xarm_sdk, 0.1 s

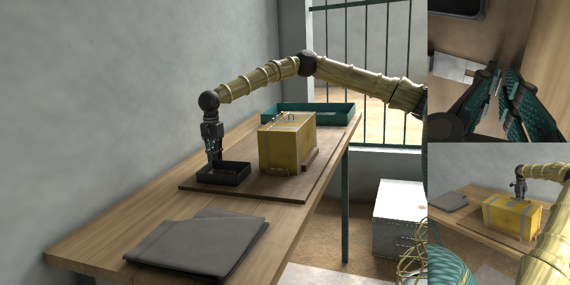R 925 -237 36, 0 0 -100, 82 -58 0, 13. Base. Camera 885 1210 529, 3 -96 -28, -100 0 -10
arm.set_servo_cartesian([924.8, -237.3, 36.2, 179.9, -0.1, 54.6])
arm.set_gripper_position(99)
base.move(0.0, 0.0, 0.0)

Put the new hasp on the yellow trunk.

arm.set_servo_cartesian([924.8, -237.0, 36.4, 179.9, -0.1, 54.6])
arm.set_gripper_position(0)
